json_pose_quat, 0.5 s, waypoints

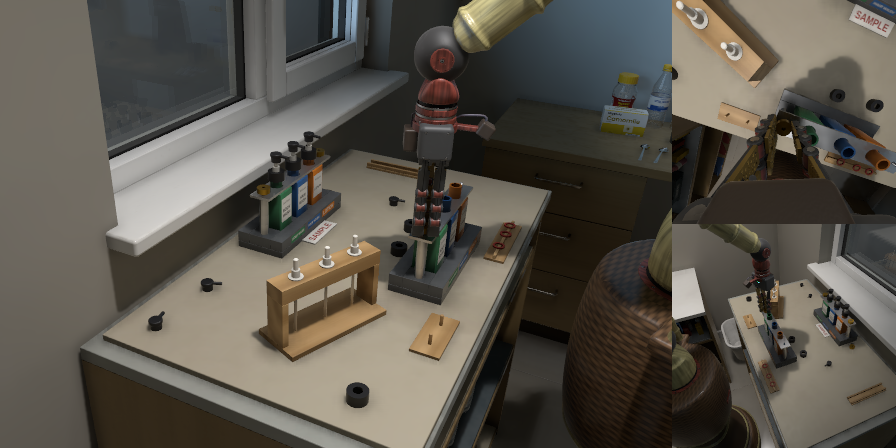R 375 313 159, -1 0 -100, 72 -70 -1, 23. Base. Camera -242 1075 655, 66 -59 -47, -66 -75 3
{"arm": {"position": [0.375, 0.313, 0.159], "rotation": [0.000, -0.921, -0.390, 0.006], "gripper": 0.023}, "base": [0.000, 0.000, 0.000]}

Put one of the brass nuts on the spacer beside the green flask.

{"arm": {"position": [0.374, 0.313, 0.158], "rotation": [0.002, -0.998, 0.058, 0.002], "gripper": 0.014}}
